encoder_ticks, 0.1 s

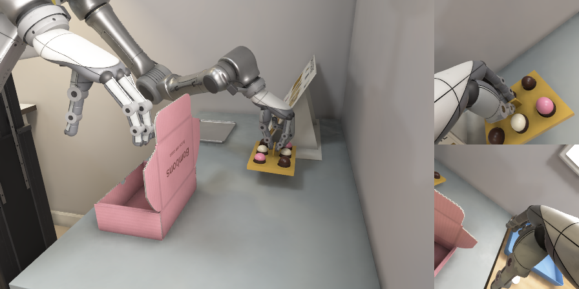R joints 16 27 -10 144 20 -116 34, 491 -278 267, 0 0 -100, 100 0 0, 104, tips 9 -10 133, 25 112 135, 7 113 135, -11 113 131. L joints 30 13 -29 89 6 -77 37, 704 139 95, -1 0 -100, -100 1 1, 0, tips 17 -42 134, 26 -58 135, 6 -58 135, -11 -44 66. Torso joints 833. Base. Camera 773 -688 431, -25 89 -38, 97 26 -2
2227,2355,1932,3692,2279,732,2430,104,9,-10,133,25,112,135,7,113,135,-11,113,131,2393,2201,1724,3056,2111,1168,2466,0,17,-42,134,26,-58,135,6,-58,135,-11,-44,66,833,0,0,2048

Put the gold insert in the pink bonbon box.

2227,2355,1932,3692,2279,732,2430,104,9,-10,133,25,112,135,7,113,135,-11,113,131,2348,2223,1739,3191,2115,1079,2456,0,19,-61,126,23,-47,131,6,-49,130,-11,-45,63,833,0,0,2048
